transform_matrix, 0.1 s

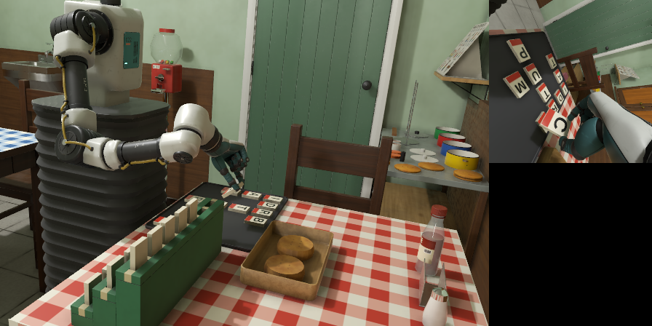R 519 -183 126, 53 8 -84, -8 100 5, 18, tips 15 23 124, 16 68 126, 6 45 63, -10 42 57, -22 42 52. Base. Camera 853 -1178 498, -29 91 -29, 94 33 7
matrix: -0.842 -0.081 0.534 0.519 -0.042 0.996 0.085 -0.183 -0.538 0.049 -0.841 0.126; gripper: 0.018; thumb: 0.015 0.023 0.124; index: 0.016 0.068 0.126; middle: 0.006 0.045 0.063; ring: -0.010 0.042 0.057; little: -0.022 0.042 0.052
base: 0.000 0.000 0.000

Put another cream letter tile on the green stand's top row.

matrix: -0.726 -0.089 0.681 0.515 -0.041 0.995 0.086 -0.227 -0.686 0.035 -0.727 0.152; gripper: 0.004; thumb: 0.017 0.040 0.120; index: 0.018 0.050 0.120; middle: 0.006 0.044 0.063; little: -0.022 0.042 0.051
